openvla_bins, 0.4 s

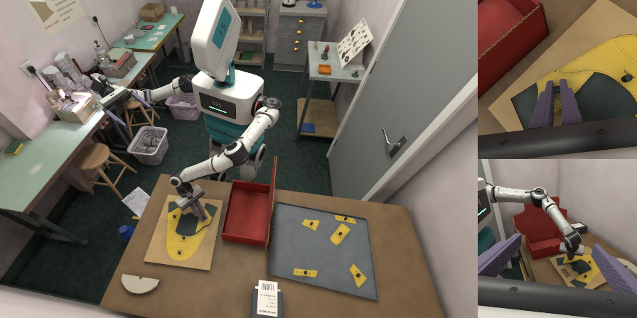R -466 -198 993, 79 59 -19, -61 69 -40, 128. L -178 296 1086, 38 82 44, -72 55 -41, 11. Base. Camera 1078, -2 -62 -79

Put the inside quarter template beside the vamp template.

128 128 128 128 128 128 255 129 129 129 128 128 128 0 128 128 128
